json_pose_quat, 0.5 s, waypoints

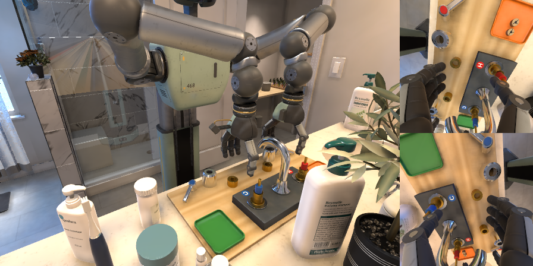R 471 -86 134, -4 2 -100, -98 19 4, 86, tips 0 -56 145, 23 47 147, 0 47 147, -23 47 146. L 474 104 135, -4 0 -100, 98 18 -4, 86, tips 0 56 145, 23 -47 146, 0 -48 147, -23 -49 146. Base. Camera 863 -468 467, -77 48 -41, 53 85 -1
{"right": {"position": [0.471, -0.086, 0.134], "rotation": [0.008, 0.637, -0.771, -0.020], "gripper": 0.086, "thumb": [0.000, -0.056, 0.145], "index": [0.023, 0.047, 0.147], "middle": [0.000, 0.047, 0.147], "ring": [-0.023, 0.047, 0.146]}, "left": {"position": [0.474, 0.104, 0.135], "rotation": [0.016, -0.638, -0.769, 0.016], "gripper": 0.086, "thumb": [0.000, 0.056, 0.145], "index": [0.023, -0.047, 0.146], "middle": [0.000, -0.048, 0.147], "ring": [-0.023, -0.049, 0.146]}, "base": [0.000, 0.000, 0.000]}

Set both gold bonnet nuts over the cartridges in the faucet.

{"right": {"position": [0.447, -0.078, 0.113], "rotation": [0.017, 0.584, -0.811, -0.028], "gripper": 0.053, "thumb": [0.000, -0.039, 0.144], "index": [0.023, 0.032, 0.147], "middle": [0.000, 0.032, 0.147], "ring": [-0.023, 0.032, 0.146]}, "left": {"position": [0.450, 0.096, 0.114], "rotation": [0.025, -0.586, -0.809, 0.029], "gripper": 0.054, "thumb": [0.000, 0.039, 0.145], "index": [0.023, -0.031, 0.146], "middle": [0.000, -0.033, 0.147], "ring": [-0.023, -0.029, 0.146]}}
